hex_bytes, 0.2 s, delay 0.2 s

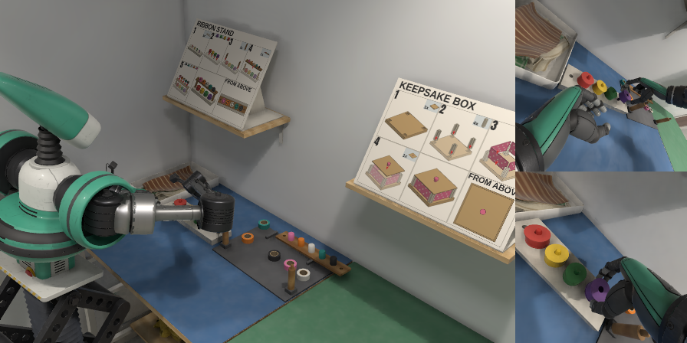R -159 1093 1703, -3 100 1, 54 1 84, 40, tips 15 18 124, 24 73 125, 6 73 126, -10 43 56, -22 41 51. L -364 1075 1731, 71 24 -66, -61 -26 -75, 22, tips 15 -28 124, 21 -66 126, 4 -66 125, -13 -66 122, -27 -68 109. Base. Camera 1165, 0 47 88, 100 -1 0

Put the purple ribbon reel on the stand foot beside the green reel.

8007F4874800800800BC9800800800800800800800800800800800800800800800800800800800800800C49800800800800800800800800800800800800800800800800800800
